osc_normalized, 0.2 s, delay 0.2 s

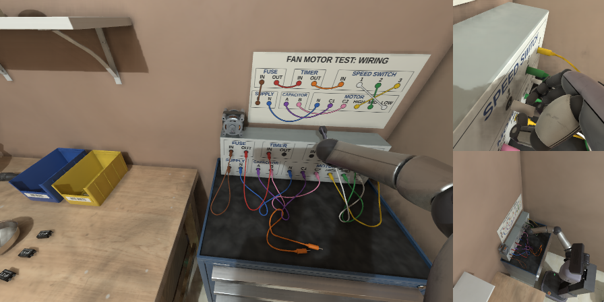R 668 -342 1094, 64 1 -77, -7 -100 -7, 8, tips 14 25 91, 15 54 91, 5 37 60, -8 34 55. Base. Head 6 38. Camera 137 7 1529, 78 8 -61, 10 -100 0

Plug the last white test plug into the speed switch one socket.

[0.000, 0.000, 0.000, -0.003, -0.006, 0.008, 0.80, -0.006, 0.006, -0.002, 0.000, 0.000, 0.000, 0.000, 0.000, 0.000, 0.000, 0.000, 0.000, 0.000, 0.000, 0.000, 0.000, 0.000]
